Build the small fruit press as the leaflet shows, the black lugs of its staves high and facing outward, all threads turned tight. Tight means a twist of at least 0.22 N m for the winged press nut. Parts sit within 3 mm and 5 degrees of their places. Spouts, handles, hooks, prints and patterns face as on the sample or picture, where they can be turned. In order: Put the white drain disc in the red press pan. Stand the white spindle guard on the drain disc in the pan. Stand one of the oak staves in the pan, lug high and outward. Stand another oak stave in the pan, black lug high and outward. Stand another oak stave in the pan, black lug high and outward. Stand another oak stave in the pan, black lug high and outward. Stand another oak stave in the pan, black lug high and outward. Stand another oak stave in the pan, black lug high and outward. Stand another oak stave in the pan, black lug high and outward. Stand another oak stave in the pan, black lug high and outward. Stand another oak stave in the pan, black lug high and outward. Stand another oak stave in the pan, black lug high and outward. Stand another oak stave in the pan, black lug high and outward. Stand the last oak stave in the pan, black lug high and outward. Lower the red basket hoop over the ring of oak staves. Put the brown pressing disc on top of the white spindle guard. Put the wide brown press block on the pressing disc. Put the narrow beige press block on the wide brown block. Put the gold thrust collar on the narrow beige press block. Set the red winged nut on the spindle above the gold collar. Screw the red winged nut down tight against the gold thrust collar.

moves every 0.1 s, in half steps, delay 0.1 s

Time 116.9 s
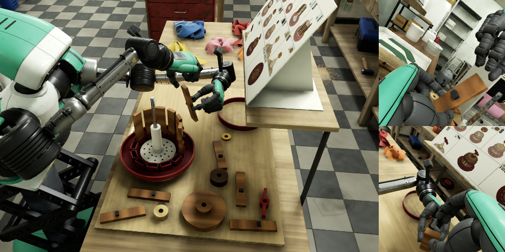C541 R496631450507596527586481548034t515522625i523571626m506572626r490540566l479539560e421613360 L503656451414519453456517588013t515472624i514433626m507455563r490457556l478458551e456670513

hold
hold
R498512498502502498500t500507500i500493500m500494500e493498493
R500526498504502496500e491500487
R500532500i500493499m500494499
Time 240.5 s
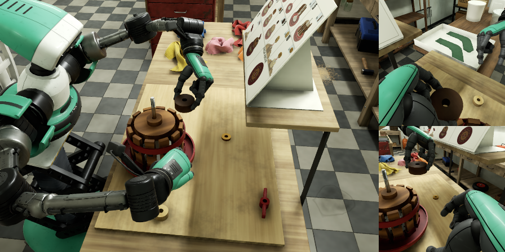C541 R485646380476579556575478563037t515511624i515582625m506544574r490541566l479540559e404641353 L496636432458579456428500569033t515488625i515424625m506455563r490457556l478458551e456630536

L405468529500516502500
L412474526500514502500
L438498519500510502500
L465520510500506502500
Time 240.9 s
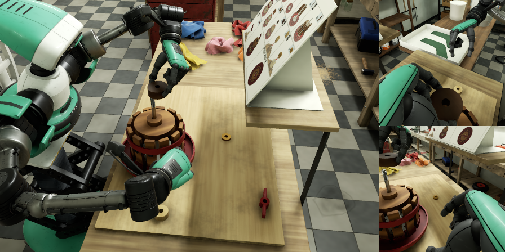C541 R485646380476579556575478563037t515511624i515582625m506544574r490541566l479540559e404641353 L477630438453579460436501577033t515488625i515424625m506455563r490457556l478458551e453627546

L488522503
L498510500
hold
hold
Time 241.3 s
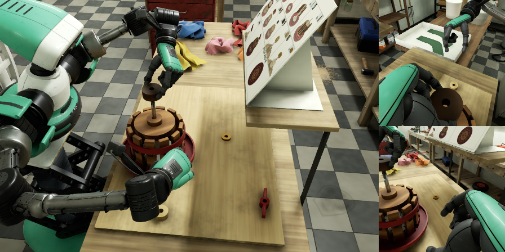C541 R485646380476579556575478563037t515511624i515582625m506544574r490541566l479540559e404641353 L475633439452579461437500578033t515488625i515424625m506455563r490457556l478458551e452629549

hold
hold
L500502500
L500506498
L500508498498500498500
